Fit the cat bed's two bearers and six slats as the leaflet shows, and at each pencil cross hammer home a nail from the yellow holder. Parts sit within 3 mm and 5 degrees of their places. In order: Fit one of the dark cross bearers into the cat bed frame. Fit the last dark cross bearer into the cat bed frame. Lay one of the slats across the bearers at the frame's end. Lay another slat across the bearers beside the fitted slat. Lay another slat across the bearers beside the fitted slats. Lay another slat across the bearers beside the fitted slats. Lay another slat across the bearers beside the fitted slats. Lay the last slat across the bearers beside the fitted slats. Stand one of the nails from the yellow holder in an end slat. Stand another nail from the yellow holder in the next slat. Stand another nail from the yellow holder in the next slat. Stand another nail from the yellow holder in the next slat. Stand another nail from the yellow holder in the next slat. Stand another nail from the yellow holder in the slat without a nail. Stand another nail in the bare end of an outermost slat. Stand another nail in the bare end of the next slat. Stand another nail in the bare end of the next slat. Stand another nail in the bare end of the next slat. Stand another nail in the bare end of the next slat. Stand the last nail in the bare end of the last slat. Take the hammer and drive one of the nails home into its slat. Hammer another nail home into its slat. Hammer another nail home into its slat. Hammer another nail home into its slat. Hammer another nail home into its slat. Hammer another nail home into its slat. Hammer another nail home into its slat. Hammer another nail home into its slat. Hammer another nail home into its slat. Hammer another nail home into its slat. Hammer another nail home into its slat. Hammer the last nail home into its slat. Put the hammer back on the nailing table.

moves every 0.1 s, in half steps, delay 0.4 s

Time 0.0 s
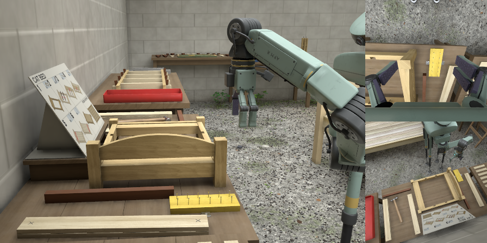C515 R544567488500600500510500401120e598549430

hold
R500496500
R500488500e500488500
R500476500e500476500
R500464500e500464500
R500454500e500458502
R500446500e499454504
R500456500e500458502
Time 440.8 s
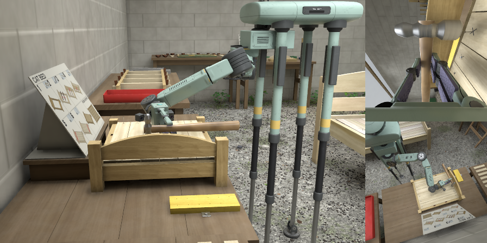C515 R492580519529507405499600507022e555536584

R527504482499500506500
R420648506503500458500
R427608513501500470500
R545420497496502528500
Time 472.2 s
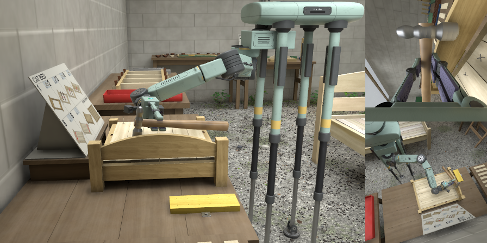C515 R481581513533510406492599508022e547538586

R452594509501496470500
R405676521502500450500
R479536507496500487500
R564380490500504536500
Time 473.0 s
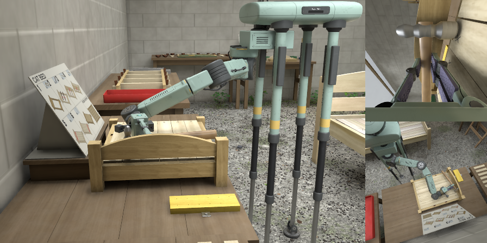C515 R478585514533506406495600505022e536547590

R510478502497502506500e515476496
R586346483499504544500
R563382486497500532500
R479540505500498486500
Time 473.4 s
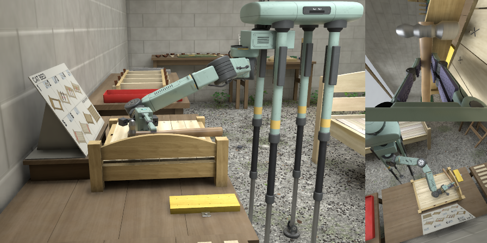C515 R476588514534506406500600506024e541544588

R405680521504498448500
R445602514501500470500
R535428495495502521500
R592334480498502548500
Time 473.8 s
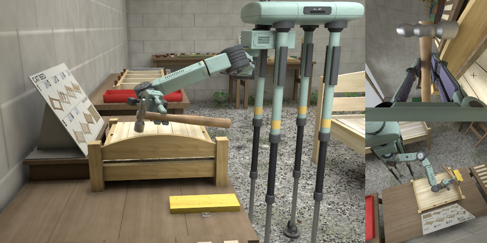C515 R486571513531511405482598506023e552533586

R543386499497500522500
R455512529500498474500
R419586536502498460500
R456564519499500480500e440538519
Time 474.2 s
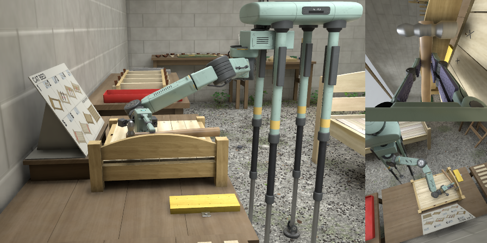C515 R481579513531509405489599506023e540544588

R499520504
hold
hold
R498500502
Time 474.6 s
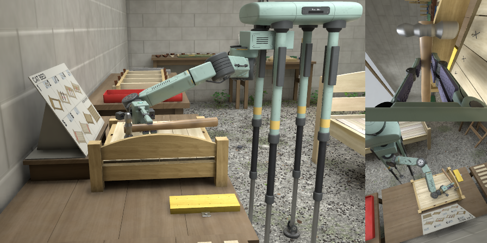C515 R475580517533507406499600507022e540540589

hold
hold
R543448483494512523500
R589396466491524545500
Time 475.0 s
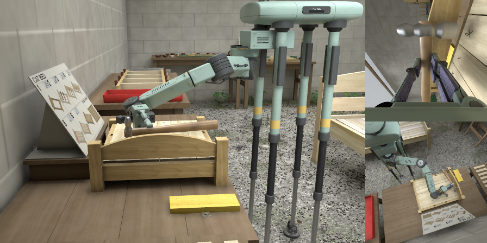C515 R476581517532507405499600507022e538541589

R568444468494524527500
R468602499502510474500
R412674518504502452500
R483520507498502498500
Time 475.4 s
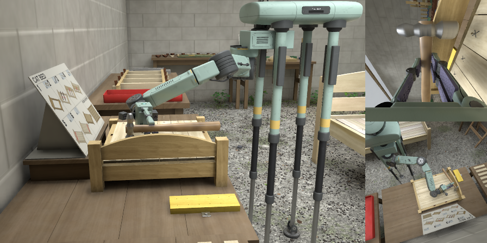C515 R481576516525508404490599505022e543538588

R577356486499504544500
R544426489501502516500
R441614513504498462500
R428626519502500464500
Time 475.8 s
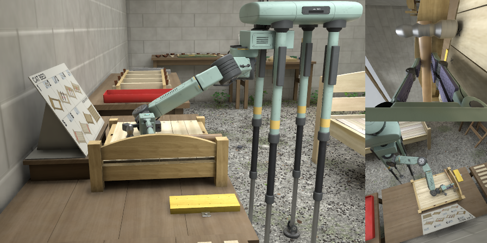C515 R477588514520503402499600503023e545542586

R529436497495500521500
R577362486500504540500
R504498499503502494500
R420658520510502453500
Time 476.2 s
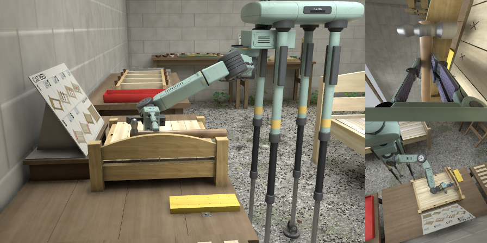C515 R478589514520506402500600507024e550539585

R462568510503502482500e454526509
R565362486491500541500e591412490
R556400489500502526500e575432488
R464578508504498474500
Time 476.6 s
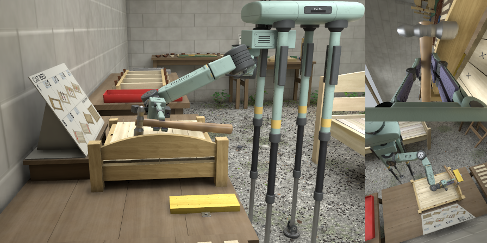C515 R482582514518508402492599507022e555534584

R424648518503500458500
R506476501496500510500
R573358485500504540500
R519468495502502502500
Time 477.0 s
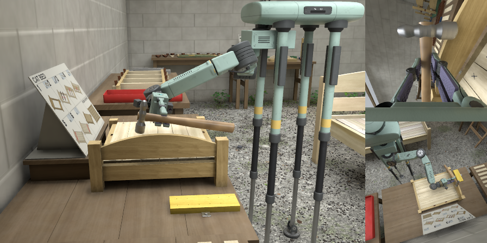C515 R486574513517509402485599506022e558530585

R426652519509502455500
R453582513505502479500
R561368485494500540500
R556402489504502525500
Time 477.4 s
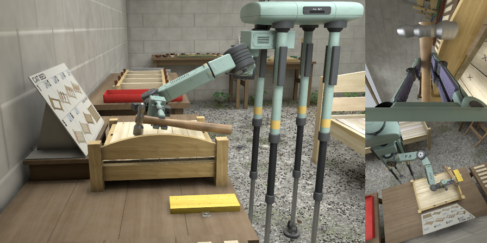C515 R487571513518507402481598503022e556532585

R462588508505500470500
R428638519502500460500
R516456499494500515500e529464498
R569366489502504541500e600404485
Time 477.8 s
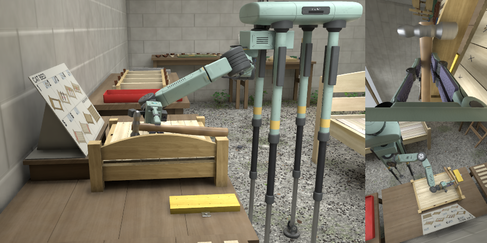C515 R486572513517508402481598505022e554535585

R509492497503502496500
R426650519509502455500
R470552507502502486500
R565354484493500541500
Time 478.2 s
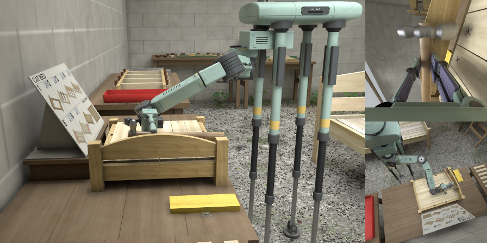C515 R483577513518506402486599503023e549539586

R542426490501502516500
R447616514504498462500
R439622517503500468500
R535414493493500529500
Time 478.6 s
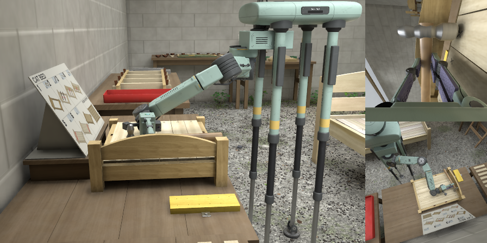C515 R480583514518507402492600505023e546541586

R563376488503504535500e591410486
R485538504505502483500
R426652521509502455500
R493506503500502500500
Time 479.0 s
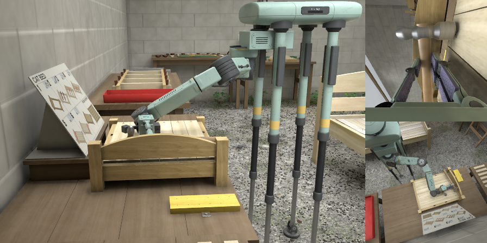C515 R478587515519506402495600505023e544543587

R571340485495502544500
R535394495497500516500
R452534521503500470500
R431594524504500462500
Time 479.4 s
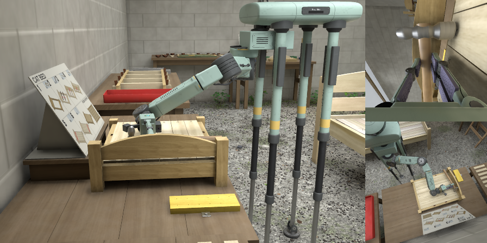C515 R477589514519506402499600506024e545541587

R474556512
R504512501
hold
hold
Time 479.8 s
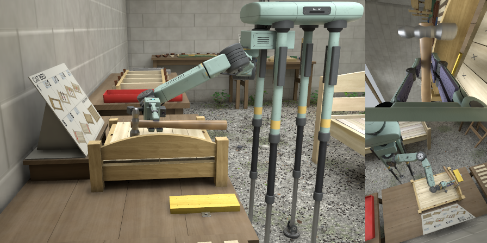C515 R479579515518508402497600507023e552532586

hold
hold
hold
R543432485495506530500
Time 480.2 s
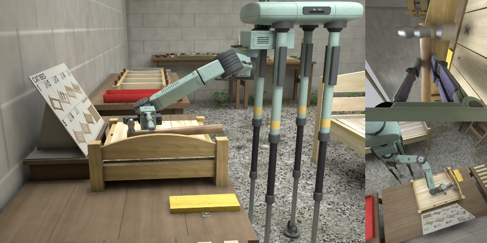C515 R478583516519507402500600507022e547537587

R571396475492512547500
R520500487496508510500
R427660513503504454500
R443604513500502472500
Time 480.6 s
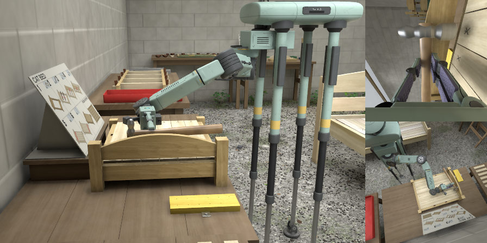C515 R478583516518508402498600507022e546537587

R550392492494500536500e576428494
R564392490505502529500e585418489
R475558506504500476500
R424646518503500458500
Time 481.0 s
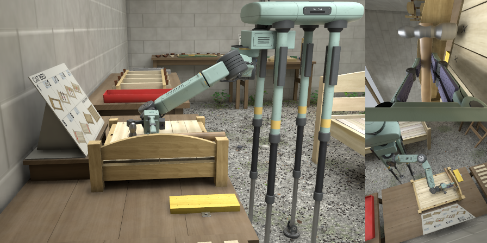C515 R477590514515504401500600504025e550539585

R502482500494500509500
R573362487502502541500
R519470495502500502500
R428646517505500456500
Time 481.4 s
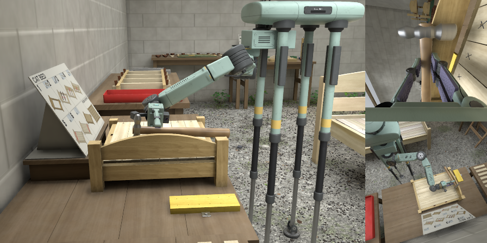C515 R479588514512509401498600508023e554534585

R460572512499500482500
R563368488491500541500
R550414492500502522500
R452604511505500466500
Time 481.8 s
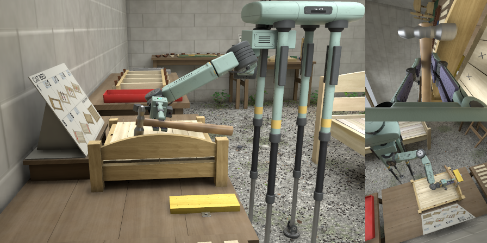C515 R482581513512509401492599508023e558531585

R430632517504500464500
R525440496495500519500e541456498
R569372489503504535500e597406489
R493522503502500488500e473512506
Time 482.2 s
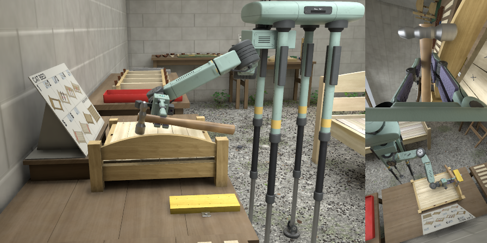C515 R485576513511508401486599507023e560530584

R430642517504500460500e399584512
R493502503495500503500e502498500
R567360486496500540500
R517474497502500500500
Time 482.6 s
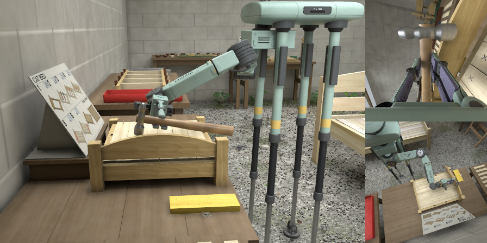C515 R486573513511508401483598506023e559529585

R435636516505500458500
R470552507498500489500
R559366487491500541500
R535440493500500512500
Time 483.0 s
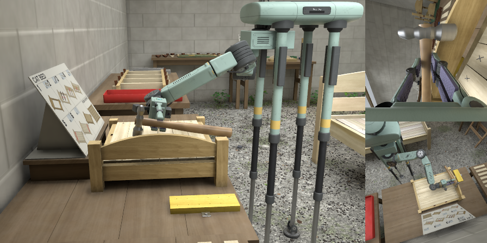C515 R487572513511507401481598505023e558530585

R447622516504500460500
R453590513502500476500
R548386489492500535500e576426496
R546412491504502523500e560436493
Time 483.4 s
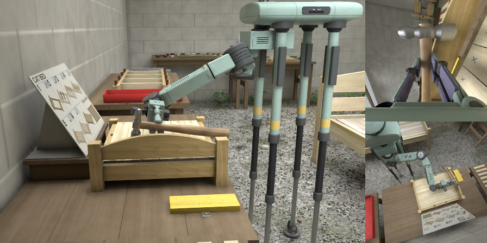C515 R486571513511507401481598504023e556532585

R460598512505500466500
R443618515503500468500
R536410492491500529500
R566348490500502536500
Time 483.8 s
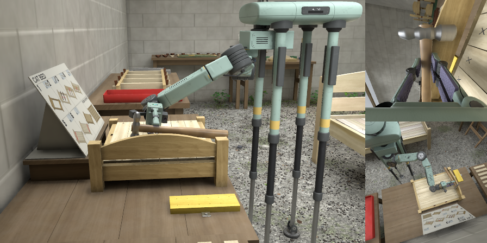C515 R485572513511506401481598504023e555533585

R498456510502500490500
R433588526504500460500
R449588518500498472500
R495530505
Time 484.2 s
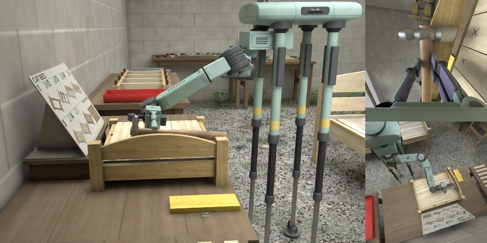C515 R485573513511506401482598504023e553534585

R506504501
hold
hold
hold
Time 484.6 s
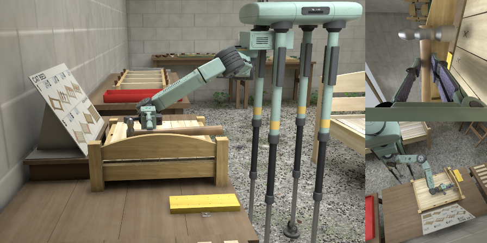C515 R477583516513507401499600507023e548535587

hold
R507488497499500504500
R543432485496502528500
R567396474493502543500
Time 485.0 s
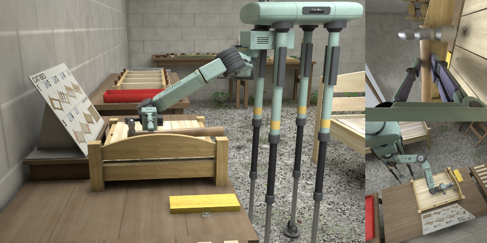C515 R478584516513507401499600507023e548535586

R510506487499500506500
R423656512505500456500
R445598516500500474500
R552392492493500533500e576424496
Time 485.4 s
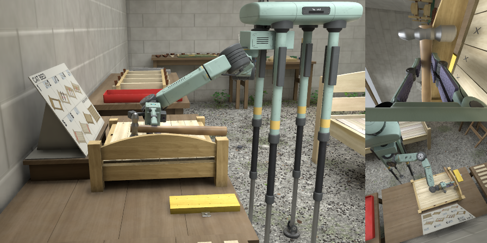C515 R483576514511507401487599506023e553532586

R564392490501504531500
R470562507503500478500
R422644520502500460500
R502486502495500505500
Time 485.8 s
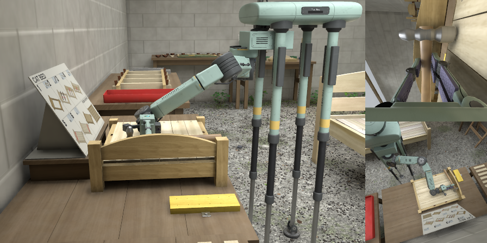C515 R478587514512506401494600505023e546540586

R577360486498502540500
R517474495502500502500
R422646518505500456500
R456572511499500482500
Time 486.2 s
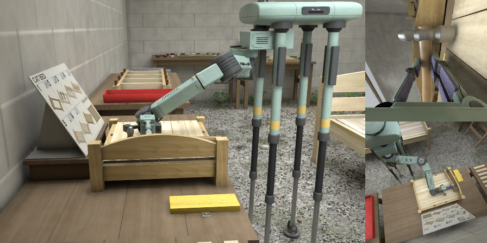C515 R476589514513505401497600505023e546539587

R565366488492500539500
R556410491500502522500
R452600511505500468500
R430630517504500464500
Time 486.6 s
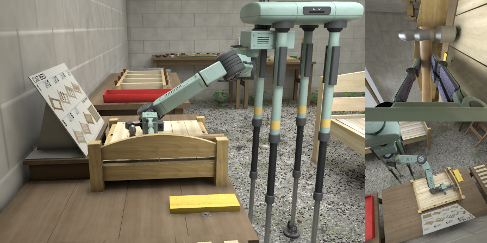C515 R475590514513505401500600505025e548538586

R527442498495500519500e541454498
R576346492498504538500e605390492
R509434506500500500500
R433568524504500464500
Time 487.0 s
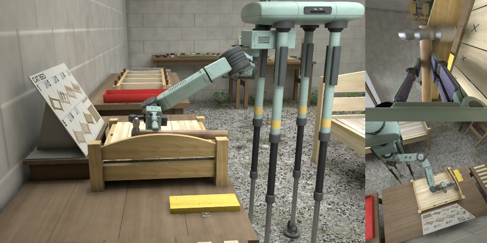C515 R477590514513508401499600507024e552535585

R438590519501500470500
R485538506
R504506501500500500500
hold
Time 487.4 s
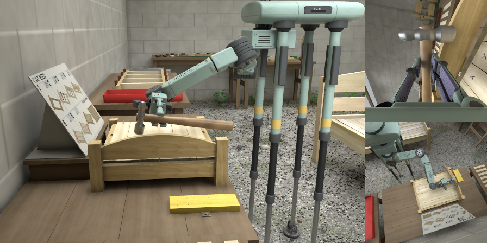C515 R482575514511508401491599507023e558527586

hold
hold
hold
hold
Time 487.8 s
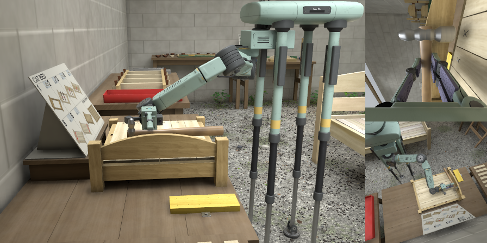C515 R477583516512507401499600507023e548534587

R490492500
R476484500
R454482499500504502500
R439486498498510502500
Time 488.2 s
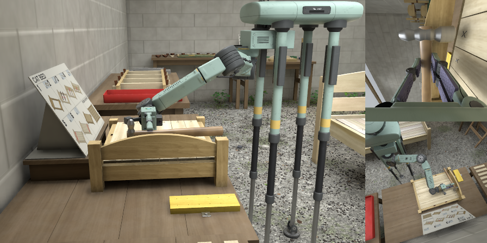C515 R477584516512507401499600507023e548535587

R445490499498510502500
R459494502500508500500
R478496500500504500500
hold
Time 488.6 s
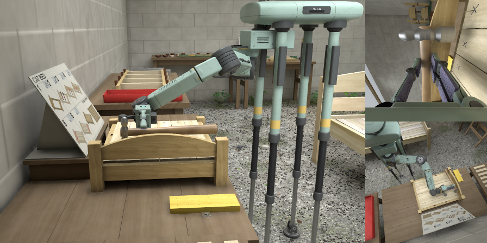C515 R470581515511508401499600507023e544535588

hold
hold
hold
hold
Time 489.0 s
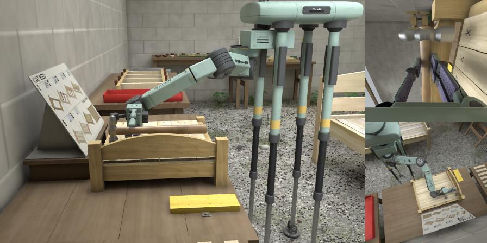C515 R463581515506507400499600507023e540536590

R544428489495500530500
R572386481494498548500
R527480486498498514500
R432646505505500458500
R425648514503500458500
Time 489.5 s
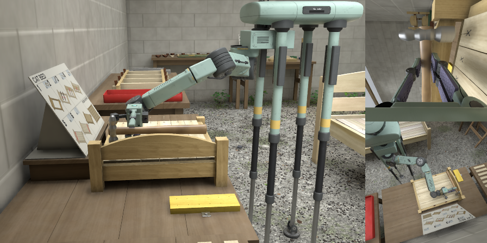C515 R463580515506507400498600507023e540537589

R515462504496500514500e527468496
R582346493501504545500e615386476
R534438491500500514500e540456492
R434630508504500460500e405586523
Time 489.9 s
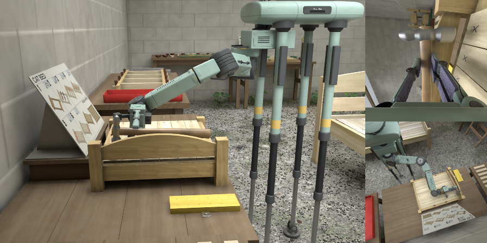C515 R463587513508507401499600507023e542538588

R425646514502500460500
R516464503496502514500
R584346493503504545500
R536432492500500514500
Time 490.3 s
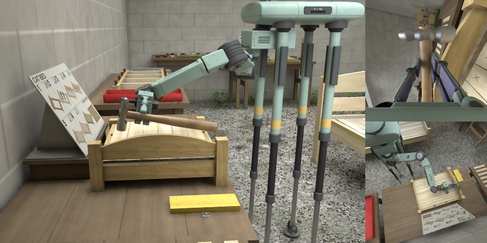C515 R470574513506508401487599507023e549529587

R436626508504500460500
R421654514501500458500
R510476504496500510500
R582344495501504547500
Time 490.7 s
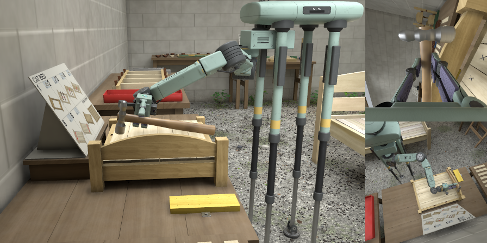C515 R473568512505506400480598505023e548530587

R542418490501502520500e557440487
R446606506507502467500e428564519
R415664515508502453500e394598528
R497502506498502500500
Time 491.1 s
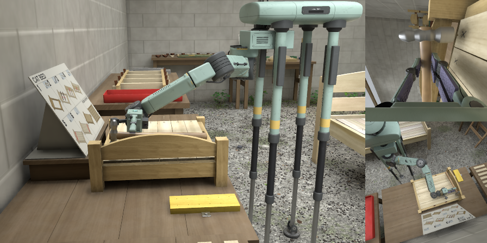C515 R467579514507505400489599504023e539540589

R580350494501504545500
R556396489500500528500
R463574504504498476500
R410676516504500448500
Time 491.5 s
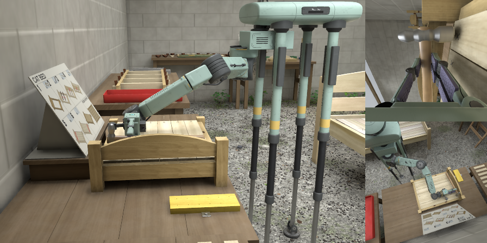C515 R461587514508503400499600503023e536542591

R479538507498502489500
R568364495497504542500e597400479
R567376488501502535500
R482540501503498484500
